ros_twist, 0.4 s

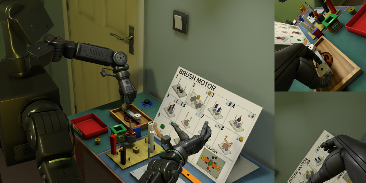R 505 -220 250, 43 89 16, 90 -43 1, 81, tips 13 -10 103, 18 89 104, 3 90 105, -11 90 102, -24 88 86. L 525 307 57, 0 0 -100, -1 100 0, 22, tips 13 -15 104, 13 -63 105, 5 -36 62, -8 -34 55, -18 -34 49. Base. Camera -99 -1059 884, 40 80 -45, 90 -45 0

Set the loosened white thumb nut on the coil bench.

right_twist: {linear: {x: 0.000, y: 0.000, z: 0.000}, angular: {x: 0.00, y: 0.00, z: 0.00}}
right_gripper: {position: 0.081}
right_thumb: {thumb_x: 0.000, thumb_y: 0.000, thumb_z: 0.000}
right_index: {index_x: 0.000, index_y: 0.000, index_z: 0.000}
right_middle: {middle_x: 0.000, middle_y: 0.000, middle_z: 0.000}
right_ring: {ring_x: 0.000, ring_y: 0.000, ring_z: 0.000}
right_little: {little_x: 0.000, little_y: 0.000, little_z: 0.000}
left_twist: {linear: {x: 0.001, y: 0.002, z: -0.002}, angular: {x: 0.02, y: -0.01, z: 0.09}}
left_gripper: {position: 0.011}
left_thumb: {thumb_x: 0.000, thumb_y: -0.016, thumb_z: 0.000}
left_index: {index_x: 0.001, index_y: 0.020, index_z: 0.000}
left_middle: {middle_x: 0.000, middle_y: 0.000, middle_z: 0.000}
left_ring: {ring_x: 0.000, ring_y: 0.000, ring_z: 0.000}
left_little: {little_x: 0.000, little_y: 0.000, little_z: 0.000}
cmd_vel: {linear: {x: 0.000, y: 0.000}, angular: {z: 0.000}}
